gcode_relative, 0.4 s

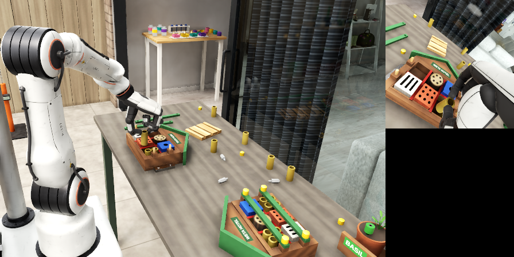R 399 316 117, -2 0 -100, 100 0 -2, 8, tips 24 45 154, 25 85 157, 9 64 89, -15 61 80, -31 59 73. Base. Camera 16 -785 720, 42 79 -44, 89 -45 4

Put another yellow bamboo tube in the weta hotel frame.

G91 G1 X4.3 Y-1.7 Z-12.6 A-0.3 B-1.5 C0.0 S0.0
